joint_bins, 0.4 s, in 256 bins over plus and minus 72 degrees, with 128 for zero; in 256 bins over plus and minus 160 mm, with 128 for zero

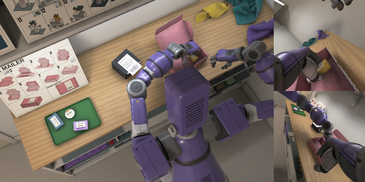R joints 126 112 -66 127 120 -77 -21, 320 -356 169, 0 0 -100, 76 65 0, 31, tips 15 24 124, 23 70 125, 6 70 125, -10 40 67. L joints 116 -15 -88 60 92 -42 -12, 484 -329 39, 2 -20 -98, -13 97 -20, 31, tips 14 -23 125, 24 -70 125, 6 -68 124, -10 -44 55. Torso joints 330. Base. Camera -16 302 1367, 32 -18 -93, -46 -89 1

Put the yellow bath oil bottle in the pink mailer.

128 128 128 128 128 128 128 82 128 128 128 128 128 128 128 128 128 128 128 128 126 128 127 127 127 129 127 40 129 125 127 127 129 127 128 129 127 128 128 128 128 128 128 128
